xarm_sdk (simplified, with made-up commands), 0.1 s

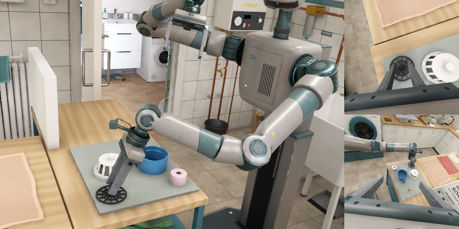R 443 -130 409, 47 50 -73, 82 -56 15, 128. L 827 106 47, 38 -11 -92, -27 -96 0, 44. Camera 1203 947 703, -52 -76 -39, -84 53 9
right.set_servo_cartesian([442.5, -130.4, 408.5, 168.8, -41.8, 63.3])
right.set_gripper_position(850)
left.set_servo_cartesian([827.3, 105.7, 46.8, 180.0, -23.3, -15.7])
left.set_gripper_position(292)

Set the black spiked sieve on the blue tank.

right.set_servo_cartesian([442.8, -130.7, 408.4, 168.7, -41.7, 63.3])
left.set_servo_cartesian([826.8, 105.6, 46.7, 180.0, -23.2, -15.7])
left.set_gripper_position(1)
